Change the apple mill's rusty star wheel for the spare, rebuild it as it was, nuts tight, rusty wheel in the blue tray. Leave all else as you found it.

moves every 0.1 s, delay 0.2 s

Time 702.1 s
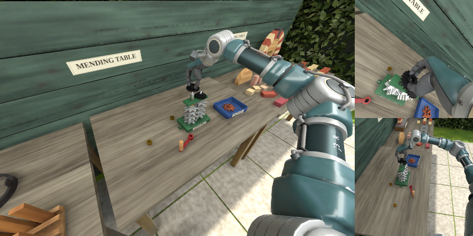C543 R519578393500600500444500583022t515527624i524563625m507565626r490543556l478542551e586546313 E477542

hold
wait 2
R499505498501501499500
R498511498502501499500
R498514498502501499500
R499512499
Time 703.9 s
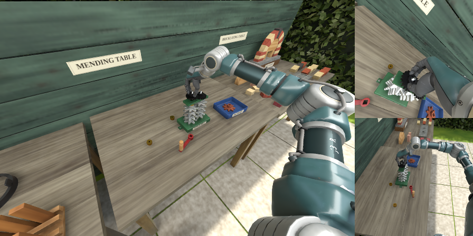C543 R519591394501600502445499584022t515527624i524563625m507565626r490543556l478542551e588551313 E477542

R500507499e500499500
R500503499
hold
hold
Rt501514496i499494498m499492497
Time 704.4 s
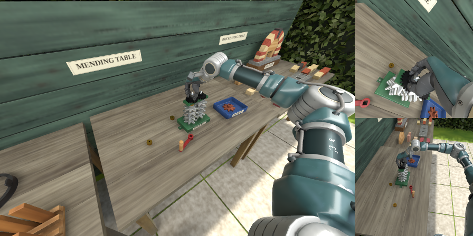C543 R519594394501600502445499584023t515526624i524563625m506565626r490543556l478542551e589551313 E477542

Rt500499500i500499500m500499500
Ri500501500m500501500
Rt500499500i500502500m501502500
Rt500499500i500503500m500502500
R500498498t500498500i500503500m500503500
R499490498500501500500t500492500i500509500m500509499r500499504l500499502
R498480499500502500500t500486500i500514500m500514499l500498505
R493472501500505500500t500489500i499514500m500512500r500498507l500499504
R486471503500508500500
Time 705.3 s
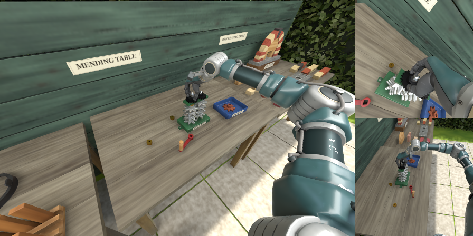C543 R519592394501600502446499584037t515520624i524571625m507573625r490542558l478541552e588550313 E477542

R476484507500511500500r500501503l501500502
R470499510500513500500i500501500r500500502
R468517511500516500500r500500502l500500502
R470526510501518500500r500499502l500500502
R475531508501519500500e473503514
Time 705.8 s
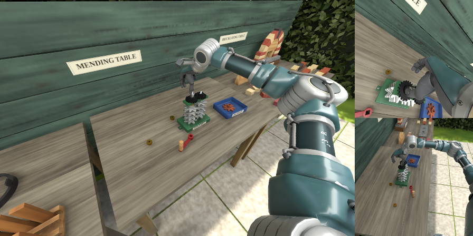C543 R509585398501600501461500592056t515511624i523582625m507582626r490541564l479540557e577547320 E477542

R480531506500520500500
R484530505500520500500r500500501
R486532504500520500500l501499501
R487533504501520500500
R488536503500520500500
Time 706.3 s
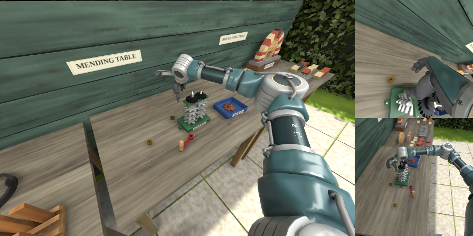C543 R498601402502600500495500600056t515511624i524582625m507582626r490540566l478540559e564550326 E477542

R490540503500520501500e472515508
R491544502500520501500
R493547502501518500500
R494547501500516500500
R497538500500512500500
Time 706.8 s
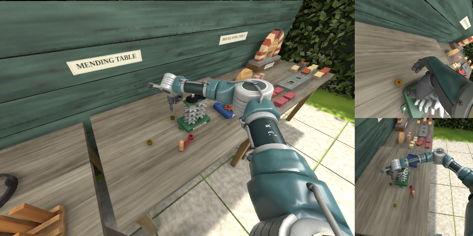C543 R493622404501600500530500595056t515511624i524582625m507582626r490540566l479539560e550559330 E477542

R498526499500507500500
R499512498501503500500
hold
hold
R500499499
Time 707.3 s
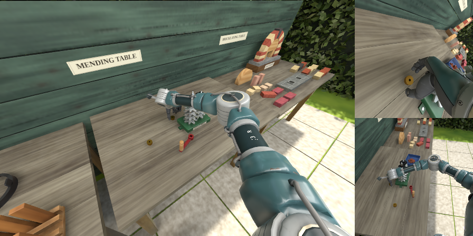C543 R492636404501600500544499590056t515511624i524582625m507582626r490540566l479539560e544565331 E477542

hold
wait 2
R500509499t500506501i500495500m500494500
R501517499t500512501i500489500m500488500e494507500
R500516499t500512500i500488500m500487500
R499507499500500500500t500511500i500488500m500487500
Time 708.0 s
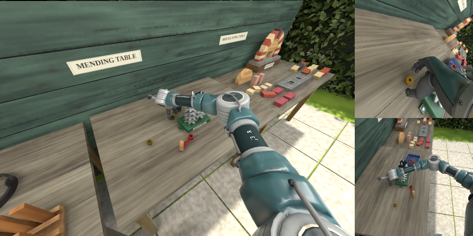C543 R492639405501600500544499590050t515514625i524579626m507579626r490540566l479539560e543567331 E477542

R500503498t500510500i500494500m500494500
Rt501504500i500494500m500495500
R501502499t501507499i500496500m500498499
Rt501508498i500497499m499495498r500500499
Rt501515496i499495498m499492497r500500497l500500498
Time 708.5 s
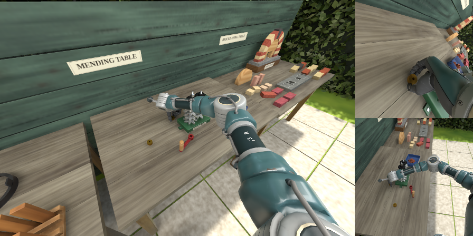C543 R492642405501600500544500590026t515525625i524565626m507565626r490540566l479539560e543568331 E477542

Rt502521494i499492497m499490496l501500497
Rr500500497
Ri499492498m500490496r500500497l501501497
Rt501520494r500500497
Rr500500497l500500498
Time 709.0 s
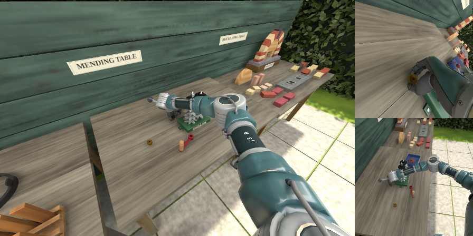C543 R492642405501600500544500590022t515527624i524563625m506564625r490540563l479539557e542568331 E477542

Rr500500497l500500498
R501500499
R501491499r500501497l500501498
R501480499500499500500
R500465498500495500500t501516496i499494498m500491497l500501498
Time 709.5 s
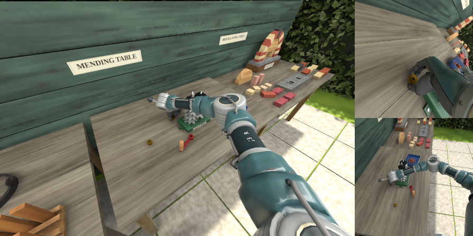C543 R492642405501600500544500590022t515527624i524563625m506564625r490540559l479540553e543567331 E477542

R502456497500492500500t500513496i499495498m500492497r500501499
R504450498500488500500t500515496i499494498m500491497l500501499e520474499
R506447498500485500500t501518495i499493498m499490496r499501499
R509449498500483500500t501520495i499492498m499489496r499501499
R511453498500482500500r499501499
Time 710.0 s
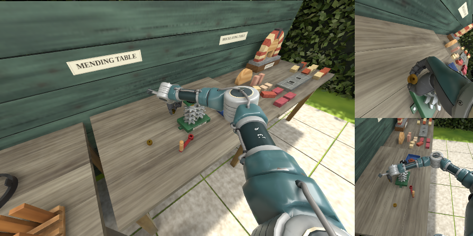C543 R494622404501600500531500595022t514527624i524563625m507565626r490542557l478541551e552556330 E477542

R513458498500481500500
R514461498500481500500
R516464498500481500500e525488490
R517465498500482500500e521488491
R520467497500482500500
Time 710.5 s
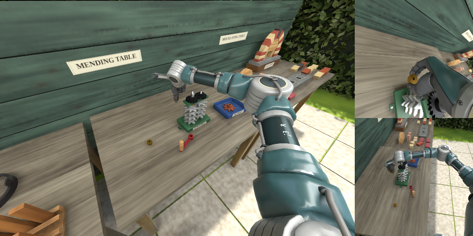C543 R500600404501600500500500600022t514527625i524563625m506565626r489542556l478542551e566549325 E477542

R523468497500481500500t502518495i498493498r500501500
R529469497500481500500
R534470497500482500500
R539475496500483500500
R542483496500484500500
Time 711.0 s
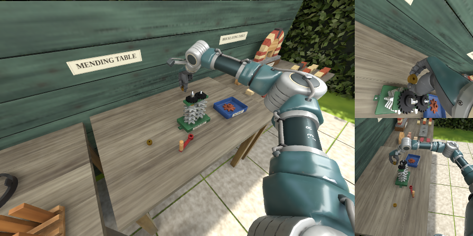C543 R512584403501600500467500594022t515527625i523564625m506565626r490543556l478542551e578546319 E477542

R539496496500487499500
R531508497500491499500
R518515498500494500500e510507494
R509516498500495500500e506504496
R502510498
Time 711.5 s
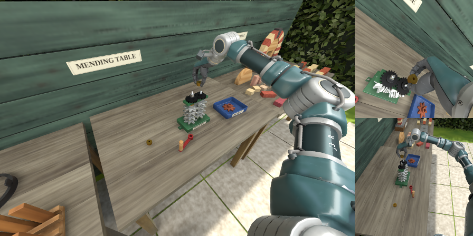C543 R530581402501600500447500585022t515527625i523564625m506564626r490543556l478542551e587549314 E477542

R500503498
Rt500518495
hold
hold
hold
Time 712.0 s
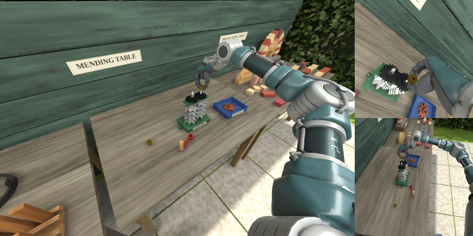C543 R532585402501600500444500583022t514527625i523564625m506564626r490543556l478542551e588549313 E477542

hold
R498505498501500500500
R498510497502500501500
R498512497
R500508498
R499504499
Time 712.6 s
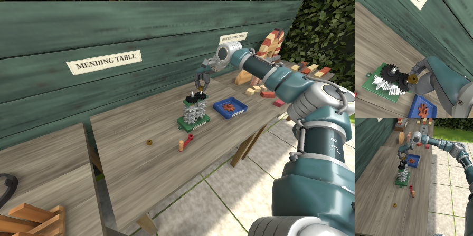C543 R532588402500600501444499583022t514527625i523564625m506565626r490543556l478542551e589551312 E477542

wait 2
Rt501509498i500496499m500494498
Rt501500500i500500501m500499500
R499499498t500499500i500501500m500501500
R499499499t500499500i500502500m500502500
R497499504499500500500t500499500i500503500m500502500
R493498508498500500500t500498500i500503500m500503500
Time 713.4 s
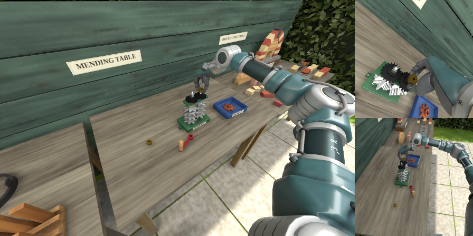C543 R531589402500600502444499583025t514525625i523564626m506566626r490543556l478542551e589551312 E477542

R483498507498499499500t500494499i500508499m500508499r500498503l500499503
R475499505500498499500t501493499i500511500m500511500r500499503
R476499511501497500500t503498498m500509499r500498507l501498506
R485498519t503505499m500505500
R500499522500498501500t500508499i500502500r500500504l500500503
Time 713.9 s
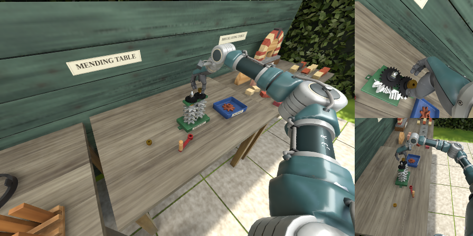C543 R525589405501600500443501582052t514508625i523575625m506576626r490542559l478541554e581550318 E477542

R514499518500498500500t497508500r500500502l500500502
R524500505500497500500t495505500r500500502
R525500491501497500500t493500500
R517500478t494495501l501500501e525501485
R504500472500498500500t497489502r500499501
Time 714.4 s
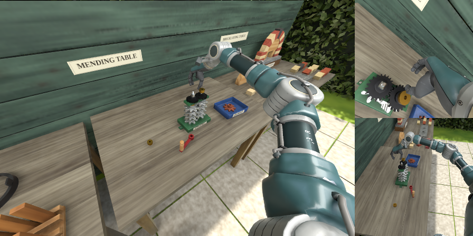C543 R528589413500600499439501579039t517524623i523578626m506579626r490541565l478539558e579551319 E477542

R486499476500497500500t501489502
R475500487500497499500t505492501
R474500503500498500500t507496501
R480501515500498500500t507503500
R494500522500498500500t504508500
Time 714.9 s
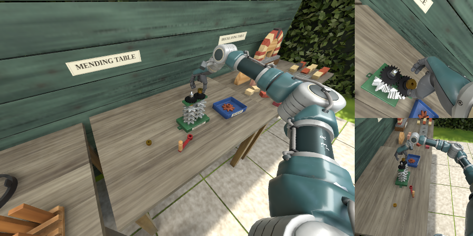C543 R525589405501600500436501577056t511507624i523578626m506579626r490540566l479539559e581551318 E477542

R509500521500497500500t499511500
R522499510t495509500
R527500496501498500500t493504500
R522500482501498500500t493498500
R510501473500497500500t495490501e524501485
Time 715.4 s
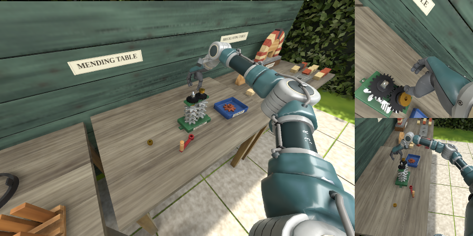C543 R527589412500600499433501575040t520523624i523578626m506579626r490540566l479539559e578552320 E477542

R492501474500497500500t500485501
R478499481500497500500t505487501
R472499497500497500500t506493500
R476499511t507500500
R489500520500498500500t505505500
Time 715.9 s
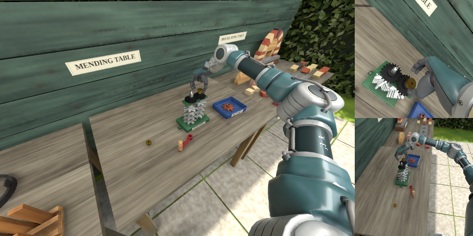C543 R526590404501600500430500571055t511509624i523578626m506579626r490540566l479539559e581552318 E477542

R504500522500498500500t500509500
R518500514500497500500t496509500
R526500503t492505500
R525501488500498500500t490499501
R518502476500497500500t492492501
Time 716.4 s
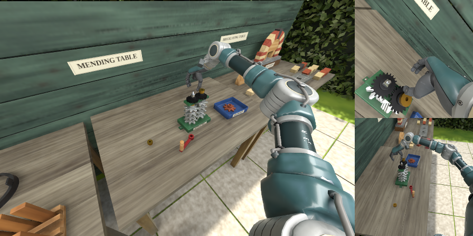C543 R525589412500600499427501568042t522521623i523578626m506579626r490540566l479539559e576552322 E477542

R511502471500497500500t497486502e526501484
R506500474t503486502
R502498485501499500500t504493501
R500500495500499500500t504500500
hold
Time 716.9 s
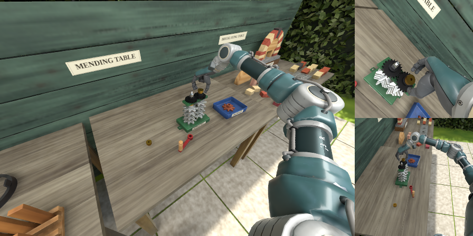C543 R532590403500600500425500566050t511513625i523578626m506579626r490540566l479539559e585552315 E477542

R500500499t502503500
hold
Rt500501500
hold
hold
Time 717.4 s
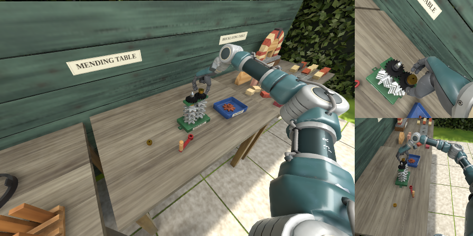C543 R532590402500600500424500565048t515515625i523578626m506579626r490540566l479539559e586553315 E477542

R494498503
R487498507
R479498503
R476499497
R476499503t501507500
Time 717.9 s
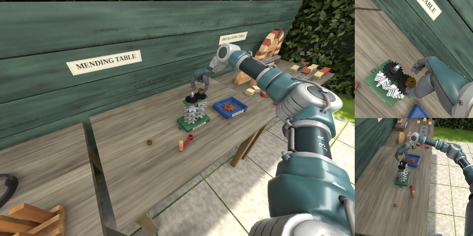C543 R528590404500600499425501566054t514509625i523578626m506579626r490540566l479539559e582552317 E477542

R483500516t501509500
R498500523t499510499
R513501520t495509499
R524500507t494504499
R526500492t494500500
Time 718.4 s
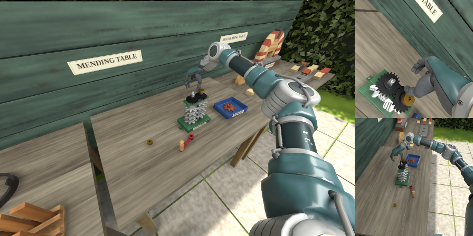C543 R524590411500600499425501566043t519520624i523578626m506579626r490540566l479539559e574552322 E477542

R517499479t496495501
R503499472t500490502e523499487
R485499477t504489501
R473499486t508492501
R474500490t508498500
